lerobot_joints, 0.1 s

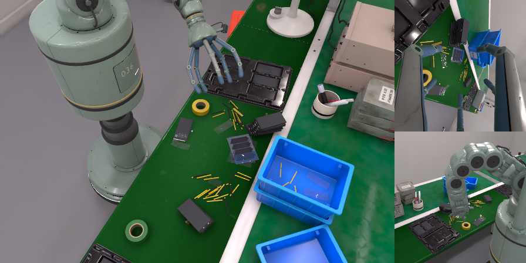R joints -57 19 -4 33 94 -16 63, 423 88 896, 64 -50 -59, -18 -84 51, 138, tips 0 -78 192, 70 -23 193, 43 60 193, -43 60 193, -70 -23 193. Torso joints 197. Camera 680 -594 1647, -26 52 -82, 90 44 -1
{"j1.pos": -56.7, "j2.pos": 19.0, "j3.pos": -4.4, "j4.pos": 33.3, "j5.pos": 94.0, "j6.pos": -15.9, "j7.pos": 62.6, "grip.pos": 76, "thumb_x.pos": 0.0, "thumb_y.pos": -77.9, "thumb_z.pos": 192.3, "index_x.pos": 70.4, "index_y.pos": -22.9, "index_z.pos": 192.8, "middle_x.pos": 43.2, "middle_y.pos": 59.5, "middle_z.pos": 192.8, "ring_x.pos": -43.4, "ring_y.pos": 59.7, "ring_z.pos": 192.8, "little_x.pos": -70.4, "little_y.pos": -22.9, "little_z.pos": 192.8, "t1.pos": 196.6}

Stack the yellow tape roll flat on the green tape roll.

{"j1.pos": -61.2, "j2.pos": 21.4, "j3.pos": 0.2, "j4.pos": 31.8, "j5.pos": 97.8, "j6.pos": -17.5, "j7.pos": 54.6, "grip.pos": 84, "thumb_x.pos": 0.0, "thumb_y.pos": -83.2, "thumb_z.pos": 191.6, "index_x.pos": 79.6, "index_y.pos": -26.0, "index_z.pos": 191.5, "middle_x.pos": 48.8, "middle_y.pos": 67.9, "middle_z.pos": 191.5, "ring_x.pos": -48.8, "ring_y.pos": 67.8, "ring_z.pos": 191.5, "little_x.pos": -79.5, "little_y.pos": -26.0, "little_z.pos": 191.6, "t1.pos": 196.5}
